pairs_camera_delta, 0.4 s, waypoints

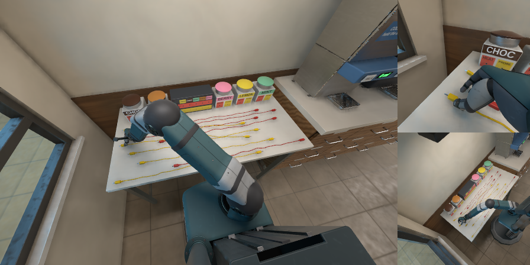R -450 58 814, -52 66 54, -32 -74 59, 11, tips 15 28 125, 15 65 126, 6 44 75. Base. Head -12 55. Camera 733, 0 -57 -82

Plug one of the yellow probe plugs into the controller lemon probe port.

position x=-14 y=+17 z=+14 rotation rx=-1.0 ry=-0.9 rz=+1.3 grip=-1 thumb thumb_x=+0 thumb_y=+0 thumb_z=+0 index index_x=+0 index_y=+0 index_z=+0 middle middle_x=+0 middle_y=+0 middle_z=+0 | head pan=+0.1 tilt=-0.1
